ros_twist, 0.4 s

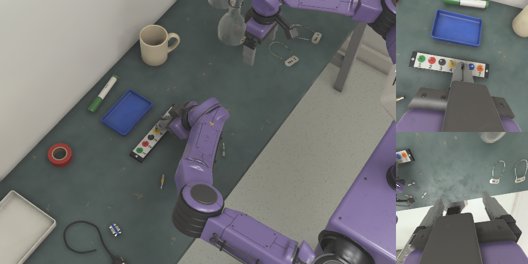R 525 -250 195, 0 0 -100, 0 -100 0, 94. L 643 0 30, 65 0 -76, 0 -100 0, 6. Camera 67 748 1546, 28 -44 -86, -82 -57 3

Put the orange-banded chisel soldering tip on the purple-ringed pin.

right_twist: {linear: {x: 0.000, y: 0.000, z: 0.000}, angular: {x: 0.00, y: 0.00, z: 0.00}}
right_gripper: {position: 0.094}
left_twist: {linear: {x: -0.001, y: 0.002, z: -0.001}, angular: {x: 0.00, y: 0.00, z: 0.00}}
left_gripper: {position: 0.016}
